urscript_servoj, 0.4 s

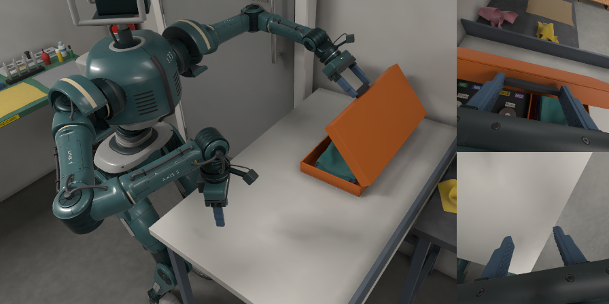R joints 78 40 -74 105 83 -100 32, 448 -157 165, 0 0 -100, 51 -86 0, 60. L joints 63 87 -64 105 70 -38 23, 543 456 232, 80 -5 -59, -6 -100 0, 80. Torso joints 372. Base. Camera 912 -644 879, -51 59 -62, 80 60 -9
servoj([1.3575, 0.6956, -1.2831, 1.8330, 1.4463, -1.7512, 0.5649]) # right
rq_move(117) # right
servoj([1.0958, 1.5213, -1.1139, 1.8352, 1.2231, -0.6654, 0.4082]) # left
rq_move(69) # left
set_torso([0.372])
set_base([0.000, 0.000, 0.0000])

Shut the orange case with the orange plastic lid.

servoj([1.3571, 0.6980, -1.2826, 1.8355, 1.4465, -1.7506, 0.5651]) # right
servoj([1.0319, 1.6195, -1.1598, 1.9304, 1.1697, -0.5815, 0.4839]) # left
rq_move(79) # left
set_base([0.000, 0.000, -0.0001])
